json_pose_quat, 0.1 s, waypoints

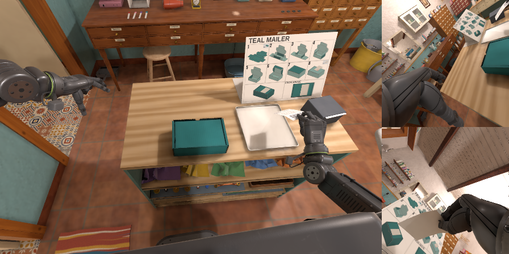R 461 -457 1002, 90 -24 -36, 38 4 93, 0, tips 12 33 104, 19 42 106, 5 43 105, -8 35 51, -18 34 46. L 544 227 1103, 11 -8 -99, -79 60 -14, 81, tips 13 10 103, 20 -89 104, 5 -89 105, -8 -33 57, -18 -32 55. Base. Head -8 55. Camera 124 -10 1510, 57 -8 -82, -14 -99 0
{"right": {"position": [0.461, -0.457, 1.002], "rotation": [0.474, 0.617, 0.545, 0.312], "gripper": 0.000, "thumb": [0.012, 0.033, 0.104], "index": [0.019, 0.042, 0.106], "middle": [0.005, 0.043, 0.105], "ring": [-0.008, 0.035, 0.051], "little": [-0.018, 0.034, 0.046]}, "left": {"position": [0.544, 0.227, 1.103], "rotation": [0.032, -0.444, 0.893, -0.061], "gripper": 0.081, "thumb": [0.013, 0.010, 0.103], "index": [0.020, -0.089, 0.104], "middle": [0.005, -0.089, 0.105], "ring": [-0.008, -0.033, 0.057], "little": [-0.018, -0.032, 0.055]}, "base": [0.000, 0.000, 0.000], "head": [-0.141, 0.961]}

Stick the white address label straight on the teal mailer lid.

{"right": {"gripper": 0.001, "thumb": [0.011, 0.037, 0.104], "index": [0.020, 0.044, 0.106], "middle": [0.005, 0.041, 0.104], "ring": [-0.008, 0.035, 0.050]}, "left": {"position": [0.544, 0.226, 1.103], "rotation": [0.032, -0.446, 0.892, -0.060], "thumb": [0.013, 0.010, 0.104], "middle": [0.005, -0.088, 0.105], "ring": [-0.008, -0.033, 0.056], "little": [-0.018, -0.033, 0.051]}, "base": [0.000, 0.001, 0.000], "head": [-0.152, 0.958]}
